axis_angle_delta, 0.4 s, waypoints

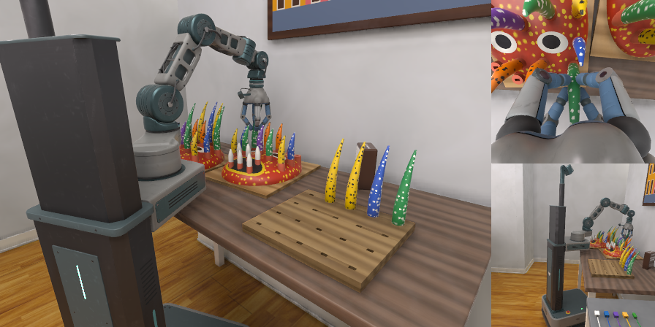R 587 -113 957, -3 2 -100, 91 42 -2, 19, tips 0 -18 156, 20 0 157, 0 20 157, -18 0 157. Base. Camera -567 -506 1203, 88 34 -32, 35 -94 -3

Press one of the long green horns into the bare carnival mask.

position: 0.5 -0.2 1.9; rotation: -0.56 -0.83 0.02 1.7; gripper: 2.8; thumb: 0.0 -0.5 0.0; index: 0.4 0.0 0.0; middle: 0.0 0.4 0.0; ring: -0.4 0.0 0.0
base: 0.0 0.0 0.0
